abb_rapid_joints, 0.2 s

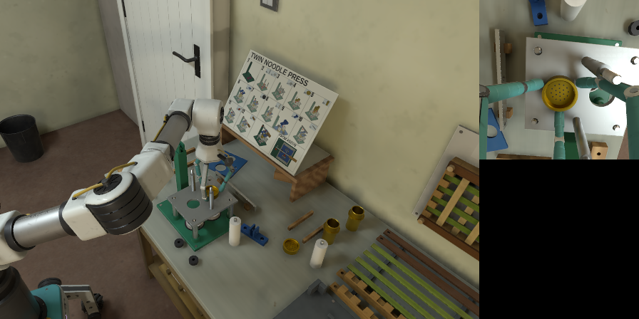R joints 130 24 -105 85 111 -88 -114, 716 -95 121, 0 -1 -100, -99 16 0, 53, tips 0 -32 199, 30 17 200, -28 16 200. Torso joints 156. Base. Camera 441 -853 929, 34 69 -64, 91 -41 4
MoveAbsJ [129.5,24.5,-105.3,84.8,111.3,-88.1,-113.9], vmax, fine, tool0;
g_MoveTo 53.2;
Set_thumb [0.0,-32.4,198.8];
Set_index [29.7,17.2,199.7];
Set_middle [-27.8,16.4,199.7];
Set_torso [155.9];
Set_base [0.0,0.0,0.0];

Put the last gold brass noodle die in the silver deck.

MoveAbsJ [129.6,24.5,-105.3,84.8,111.3,-88.1,-113.8], vmax, fine, tool0;
g_MoveTo 60.3;
Set_thumb [0.0,-36.0,198.8];
Set_index [31.5,18.1,199.6];
Set_middle [-31.7,18.9,199.6];
Set_base [0.1,0.0,0.0];
